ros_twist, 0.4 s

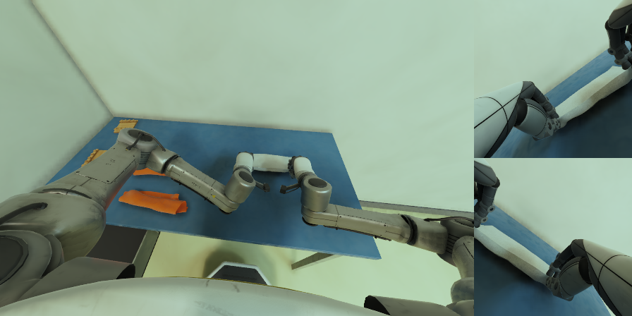R 558 -187 169, 41 -1 -91, 91 -1 41, 0, tips 18 47 131, 23 63 135, 7 62 134, -11 58 132. L 557 5 168, 40 0 -92, -92 0 -40, 0, tips 18 -47 132, 21 -62 135, 6 -60 134, -11 -56 131. Base. Head 6 50. Camera 132 7 739, 64 7 -77, 11 -99 0

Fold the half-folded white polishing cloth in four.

right_twist: {linear: {x: -0.048, y: 0.001, z: -0.019}, angular: {x: 0.00, y: 0.00, z: 0.00}}
right_gripper: {position: 0.000}
right_thumb: {thumb_x: 0.000, thumb_y: 0.000, thumb_z: 0.000}
right_index: {index_x: 0.000, index_y: 0.000, index_z: 0.000}
right_middle: {middle_x: 0.000, middle_y: 0.000, middle_z: 0.000}
right_ring: {ring_x: 0.000, ring_y: 0.000, ring_z: 0.000}
left_twist: {linear: {x: -0.049, y: 0.000, z: -0.017}, angular: {x: 0.00, y: 0.00, z: 0.00}}
left_gripper: {position: 0.000}
left_thumb: {thumb_x: 0.000, thumb_y: 0.000, thumb_z: 0.000}
left_index: {index_x: 0.000, index_y: 0.000, index_z: 0.000}
left_middle: {middle_x: 0.000, middle_y: 0.000, middle_z: 0.000}
left_ring: {ring_x: 0.000, ring_y: 0.000, ring_z: 0.000}
cmd_vel: {linear: {x: 0.000, y: 0.000}, angular: {z: 0.000}}
head: {pan: 0.00, tilt: 0.00}
